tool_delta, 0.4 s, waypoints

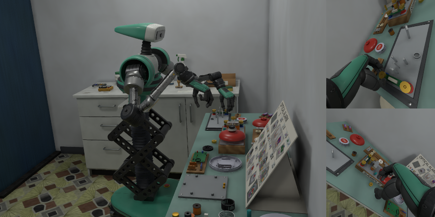R 167 455 1609, 0 100 0, 99 0 -15, 29, tips 15 25 124, 24 69 125, 7 70 126, -10 40 66, -22 39 60. L 352 604 1990, 0 100 0, -59 0 81, 19, tips 15 -29 124, 24 -63 125, 6 -63 125, -10 -40 66, -22 -39 59. Base. Camera 648, -2 28 96, 100 7 0

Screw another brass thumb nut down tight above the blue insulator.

R500500500500500500501t500500500i500500499m500500499r500500500l500500500 L499500500500499597484t500489498i499504498m500505498r500500495l501499496 B500500500
